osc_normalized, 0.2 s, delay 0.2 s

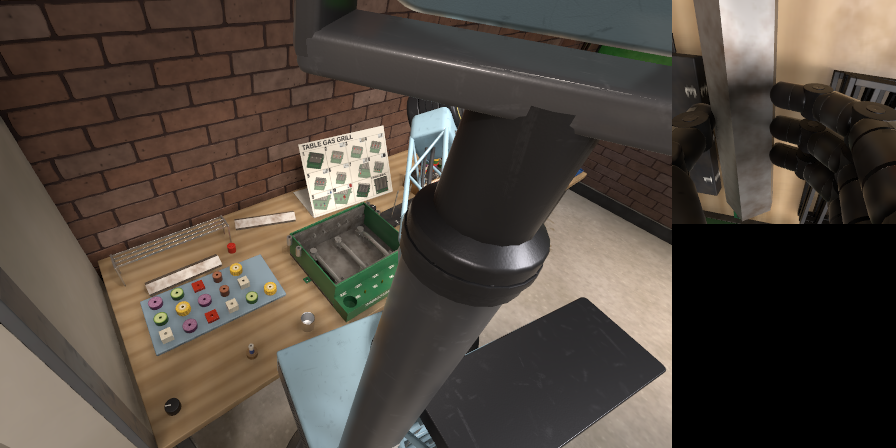R 580 -613 69, 14 3 -99, -97 -21 -14, 49, tips 0 -74 178, 30 -2 167, 0 -2 166, -30 -2 166. Base. Camera -126 310 947, 63 -37 -68, -43 -90 9

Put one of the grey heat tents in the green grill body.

[-0.002, 0.010, 0.174, -0.003, 0.001, 0.007, 0.55, 0.000, 0.000, 0.000, 0.000, 0.000, 0.000, 0.000, 0.000, 0.000, 0.000, 0.000, 0.000, 0.000, 0.000, 0.000]
